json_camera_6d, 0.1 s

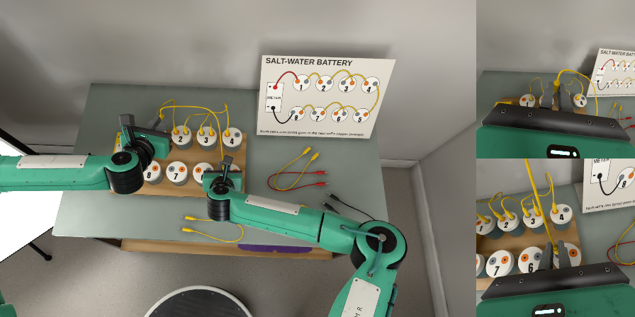R -44 22 989, -1 -44 90, 100 0 0, 11. L -201 -99 827, 19 -62 76, 98 20 -7, 10. Base. Camera 1062, 1 -38 -93
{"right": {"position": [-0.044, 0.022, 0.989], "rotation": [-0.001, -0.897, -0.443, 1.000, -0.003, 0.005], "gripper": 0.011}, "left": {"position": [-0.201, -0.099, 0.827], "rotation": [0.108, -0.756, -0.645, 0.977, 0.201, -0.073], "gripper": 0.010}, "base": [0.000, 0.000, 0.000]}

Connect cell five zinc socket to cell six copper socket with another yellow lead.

{"right": {"position": [-0.043, 0.022, 0.989], "rotation": [-0.001, -0.897, -0.443, 1.000, -0.003, 0.004], "gripper": 0.000}, "left": {"position": [-0.198, -0.099, 0.826], "rotation": [0.108, -0.756, -0.646, 0.977, 0.201, -0.073], "gripper": 0.000}, "base": [0.000, 0.000, -0.001]}
